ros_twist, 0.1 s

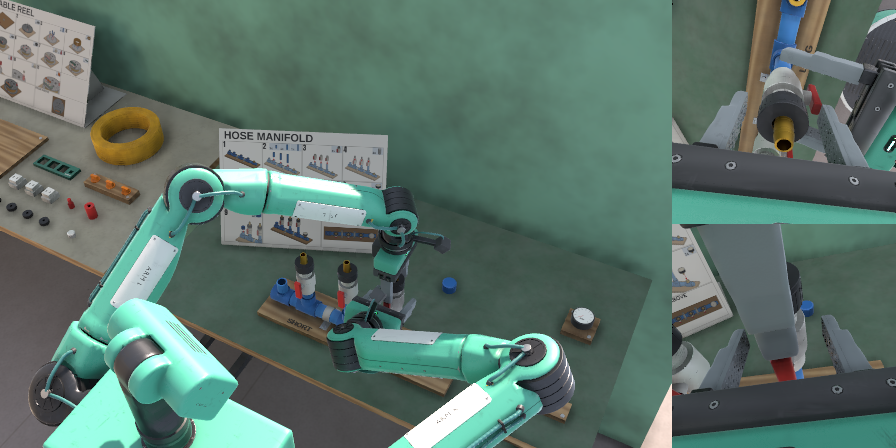R 609 -101 192, 94 1 -34, 1 -100 0, 68. L 610 -101 235, -1 1 -100, -100 -4 1, 66. Base. Camera -299 -540 1443, 59 37 -71, 49 -87 -5

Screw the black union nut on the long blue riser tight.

right_twist: {linear: {x: 0.001, y: -0.004, z: -0.001}, angular: {x: 0.00, y: 0.00, z: 0.00}}
right_gripper: {position: 0.028}
left_twist: {linear: {x: -0.004, y: 0.002, z: -0.002}, angular: {x: 0.00, y: 0.00, z: 0.00}}
left_gripper: {position: 0.037}
cmd_vel: {linear: {x: 0.000, y: 0.000}, angular: {z: 0.00}}
